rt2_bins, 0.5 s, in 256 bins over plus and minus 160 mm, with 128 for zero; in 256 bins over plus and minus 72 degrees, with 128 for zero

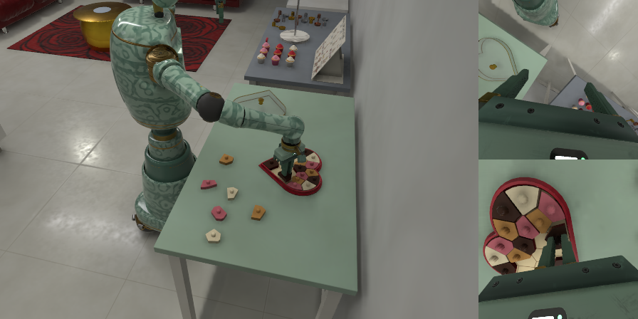R 484 -535 922, -1 0 -100, -91 -42 1, 13. L 334 300 1220, 0 0 -100, 0 100 0, 110. Base. Camera 149 -1448 1842, 12 73 -67, 99 -16 1

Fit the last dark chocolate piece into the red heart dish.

0 128 123 114 128 128 128 255 128 128 128 128 128 128 0 128 128 128
